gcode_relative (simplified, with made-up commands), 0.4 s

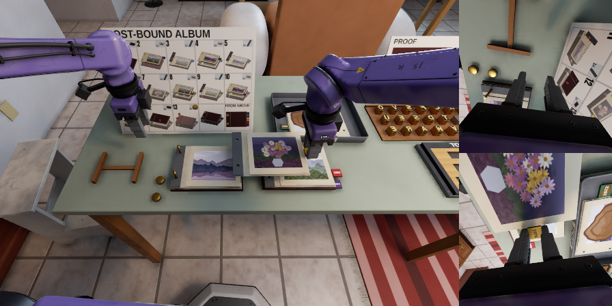R 491 -181 87, 1 -13 -99, 100 8 0, 23. L 524 271 101, 1 0 -100, 100 7 1, 35. Base. Head 4 53. Camera 124 5 544, 60 4 -80, 7 -100 0

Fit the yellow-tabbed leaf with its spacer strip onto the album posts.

T1 G91 G1 X-4.0 Y45.2 Z0.5 A0.0 B0.0 C0.0 S13.2
